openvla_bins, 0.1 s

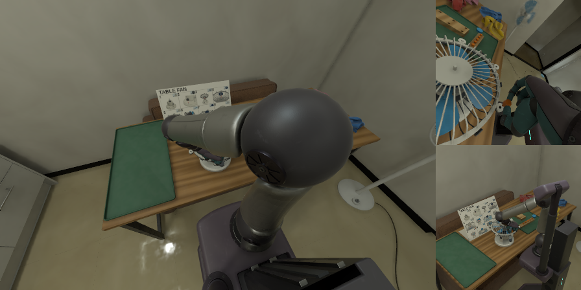R -9 62 605, 3 62 78, 100 -4 -1, 4, tips 18 33 107, 19 58 108, 7 45 62, -10 42 56, -22 42 51. Base. Camera 707, 0 -62 -79

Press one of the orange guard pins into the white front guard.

128 130 130 128 128 128 0 128 133 125 129 124 124 128 128 128 128 128 128 128 128 128 128 128 128
